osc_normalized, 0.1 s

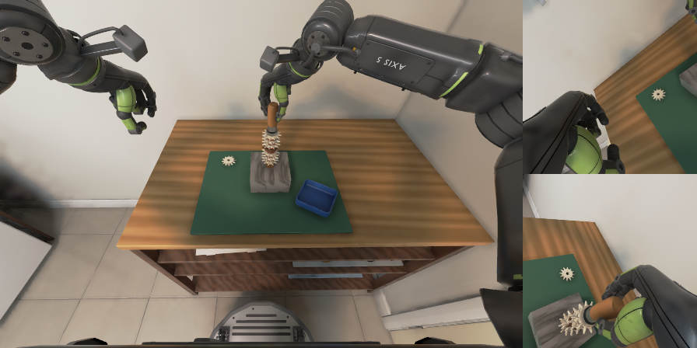R 553 -33 1072, 1 -1 -100, 82 58 0, 22, tips 16 29 124, 23 67 125, 6 65 124, -9 40 59, -21 40 54. L 452 239 1110, 0 1 -100, -100 0 0, 18, tips 17 -24 106, 17 -70 107, 6 -44 74, -10 -40 66, -22 -40 59. Base. Head 0 49. Camera 102 1 1349, 66 0 -75, 0 -100 0

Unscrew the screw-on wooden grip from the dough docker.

[0.003, 0.000, 0.000, 0.001, -0.005, 0.057, 0.85, 0.006, -0.038, 0.013, 0.005, 0.017, 0.006, 0.000, 0.019, 0.006, 0.000, 0.000, 0.000, -0.002, 0.005, 0.008, 0.000, 0.000, 0.000, 0.000, 0.000, 0.000, 0.62, 0.000, 0.000, 0.000, 0.000, 0.000, 0.000, 0.000, 0.000, 0.000, 0.000, 0.000, 0.000, 0.000, 0.000, 0.000, 0.000, 0.000, 0.000, 0.000, 0.000]
